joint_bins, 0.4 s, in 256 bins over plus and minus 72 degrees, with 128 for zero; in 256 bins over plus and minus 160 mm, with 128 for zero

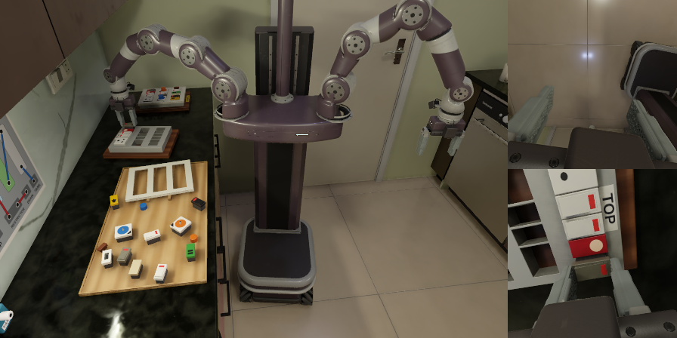R joints 107 50 17 64 0 49 -110, -90 -675 76, 0 1 -100, 4 -100 0, 44. L joints 70 15 29 102 0 35 -70, 179 525 138, 0 0 -100, 0 -100 0, 94. Torso joints 756. Base. Camera 1131 -27 770, -79 -6 -61, -6 100 -2

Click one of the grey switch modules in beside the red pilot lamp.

128 133 129 125 128 125 128 93 128 127 128 129 128 128 128 255 128 128 128 128
